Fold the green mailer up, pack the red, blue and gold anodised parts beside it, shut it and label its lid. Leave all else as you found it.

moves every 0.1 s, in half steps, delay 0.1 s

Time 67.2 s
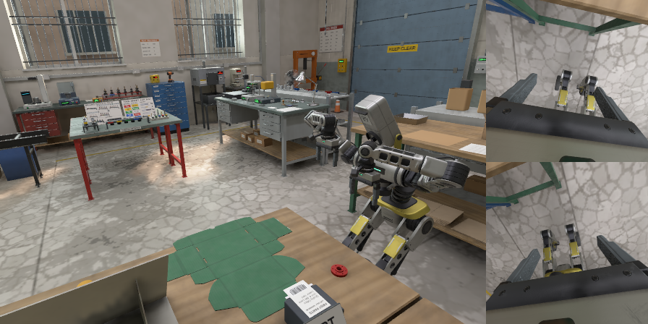C520 R600631593500600500456500590110e598589664 L620647523500600500456500590110e679604483

hold
R500496500 L500496500
R500488500e500488500 L500488500e500488500
R500478500e500476500 L500478500e500476500
R500468500e500464500 L500468500e500466500
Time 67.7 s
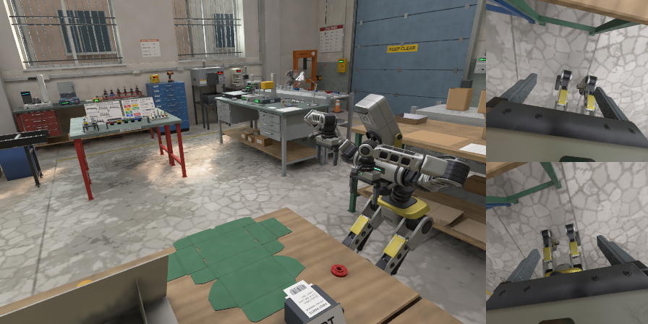C520 R600629593500600500456500590110e598588664 L620645523500600500456500590110e679603483

R500458500e500460500 L500458500e500460500
R500448500e501456498 L500448500e500454502
R500450500e501456498 L500450500e499456502
R500456500e500458500 L500456500e500458500
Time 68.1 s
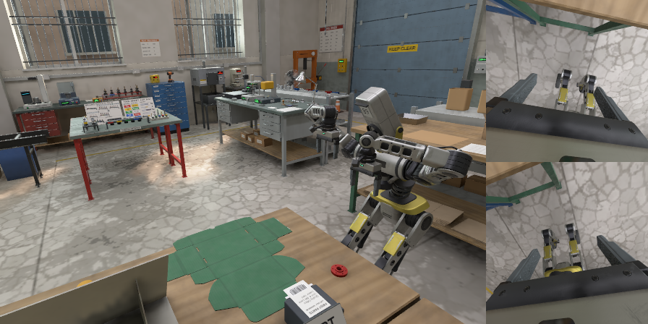C520 R600619593500600500456500590110e599579664 L620635523500600500456500590110e679595483

R500460500e500458500 L500460500e500458500
R500460500e500458500 L500460500e500458500
R500458500e500458500 L500458500e500458500
R500456500e500458500 L500456500e500458500
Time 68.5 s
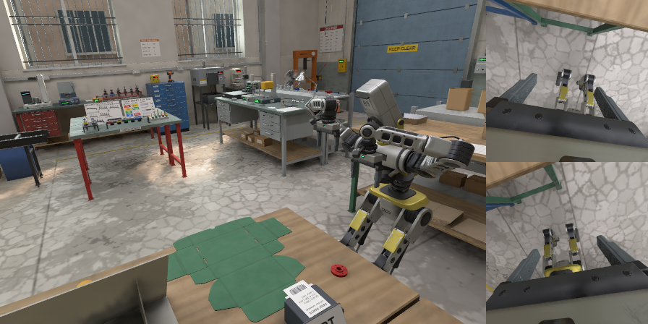C520 R600609593500600500456500590110e599568664 L620625523500600500456500590110e679583483

R500456500e500458500 L500456500e500458500
R500460500e500458500 L500460500e500460500
R500462500e500460500 L500462500e500460500
R500460500e500460500 L500460500e500460500
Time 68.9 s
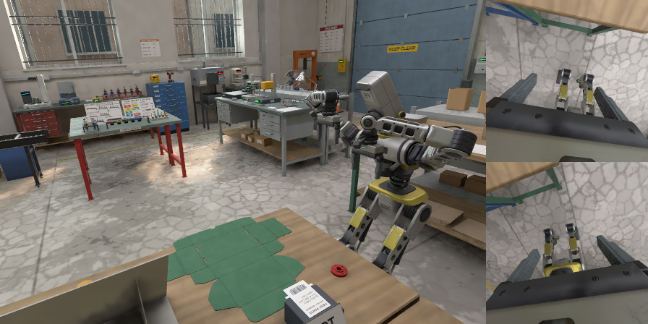C520 R600601593500600500456500590110e599561664 L620617523500600500456500590110e679576483

R500460500e500460500 L500460500e500460500
R500462500e498460500 L500462500e500460500
R500460500e500460500 L500460500e500458500
R500460500e500460500 L500460500e500460500
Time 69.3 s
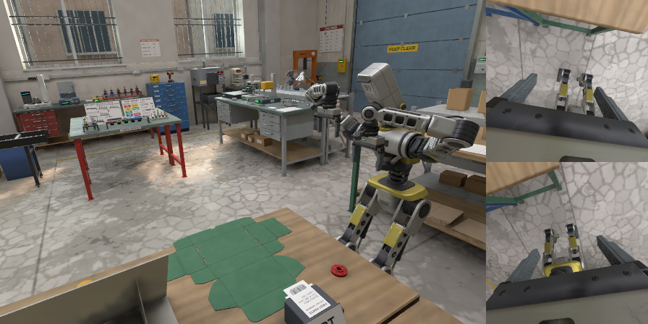C520 R600591593500600500456500590110e599550664 L620607523500600500456500590110e679565483

R500460500e500460500 L500460500e500460500
R500464500e498460500 L500464500e500462498
R500470500e499460502 L500470500e500462498
R500480500e499472502 L500480500e500472498
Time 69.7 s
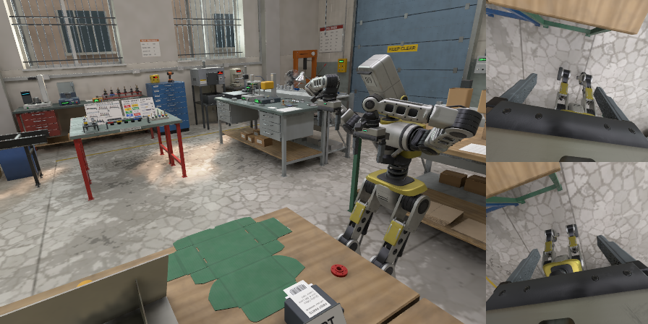C520 R600584593500600500456500590110e599544664 L620600523500600500456500590110e679559483

hold
hold
hold
hold
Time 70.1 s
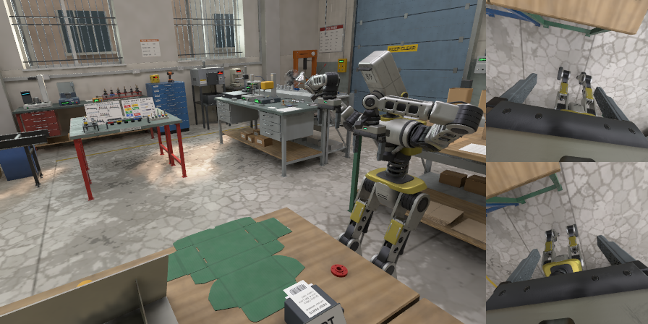C520 R600582593500600500456500590110e598540664 L620599523500600500456500590110e679556483

hold
B501500495
B502500487
B504500478
B505500469
